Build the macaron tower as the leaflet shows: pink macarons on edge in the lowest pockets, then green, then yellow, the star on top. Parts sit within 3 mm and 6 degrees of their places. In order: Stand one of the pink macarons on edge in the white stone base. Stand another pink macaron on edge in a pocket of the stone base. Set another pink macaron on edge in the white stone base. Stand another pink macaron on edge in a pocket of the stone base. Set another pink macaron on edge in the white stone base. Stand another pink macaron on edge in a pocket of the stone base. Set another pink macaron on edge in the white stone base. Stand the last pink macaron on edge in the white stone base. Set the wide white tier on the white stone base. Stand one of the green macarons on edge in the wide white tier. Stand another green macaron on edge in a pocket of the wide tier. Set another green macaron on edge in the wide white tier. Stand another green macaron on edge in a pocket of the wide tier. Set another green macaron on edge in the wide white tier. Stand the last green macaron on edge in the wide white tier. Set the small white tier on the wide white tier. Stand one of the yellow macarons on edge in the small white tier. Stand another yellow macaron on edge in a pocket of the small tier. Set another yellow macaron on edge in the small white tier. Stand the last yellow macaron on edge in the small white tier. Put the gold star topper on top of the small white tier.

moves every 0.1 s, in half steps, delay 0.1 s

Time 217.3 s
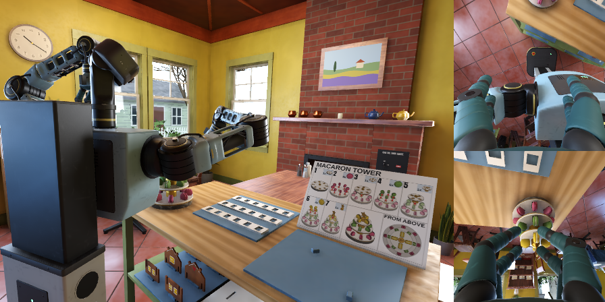C508 R473547530457587525446498416024t519480631i519520631m481520631r481480631e521512445 L380501468500600500594500465112t519566631i519434631m481434631r481566631e314485474

done
